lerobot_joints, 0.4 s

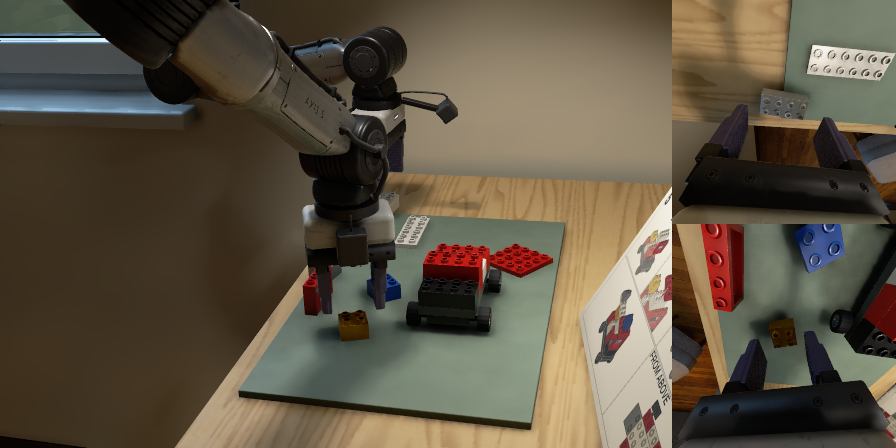R joints 70 26 -125 99 60 -53 -34, 391 -128 59, 0 0 -100, 84 54 0, 48. L joints -20 -4 0 122 -4 -101 4, 265 215 73, 0 0 -100, 11 -99 0, 80. Torso joints 496. Base. Camera 842 -959 537, -45 81 -38, 88 47 -6
{"right_j1.pos": 70.1, "right_j2.pos": 26.4, "right_j3.pos": -124.5, "right_j4.pos": 99.4, "right_j5.pos": 59.5, "right_j6.pos": -53.3, "right_j7.pos": -33.9, "right_grip.pos": 51, "left_j1.pos": -20.4, "left_j2.pos": -4.3, "left_j3.pos": -0.3, "left_j4.pos": 121.7, "left_j5.pos": -4.3, "left_j6.pos": -101.1, "left_j7.pos": 4.0, "left_grip.pos": 85, "t1.pos": 495.9, "forward.pos": 0.0, "left.pos": 0.0, "turn_left.pos": 0.0}

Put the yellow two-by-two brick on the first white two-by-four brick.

{"right_j1.pos": 66.8, "right_j2.pos": 24.9, "right_j3.pos": -124.9, "right_j4.pos": 94.4, "right_j5.pos": 58.3, "right_j6.pos": -50.9, "right_j7.pos": -35.5, "right_grip.pos": 51, "left_j1.pos": -20.4, "left_j2.pos": -4.3, "left_j3.pos": -0.3, "left_j4.pos": 121.7, "left_j5.pos": -4.3, "left_j6.pos": -101.1, "left_j7.pos": 4.0, "left_grip.pos": 85, "t1.pos": 495.9, "forward.pos": 0.1, "left.pos": 0.0, "turn_left.pos": 0.0}
